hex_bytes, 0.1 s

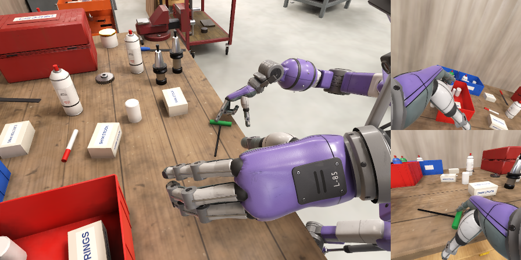R 136 580 674, -14 82 -56, -98 -4 19, 68, tips 15 -8 124, 20 106 124, 6 44 74, -10 40 66. L 23 225 192, -54 58 61, 80 13 58, 96, tips 15 12 123, 21 -106 124, 4 -106 125, -13 -107 122. Camera 601, 0 68 73, 100 0 0

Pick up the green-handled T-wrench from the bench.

8047FC7FF8008008005028008008007E87ED803800800800800800800800800800800800800000800800800800800800800800800800800800
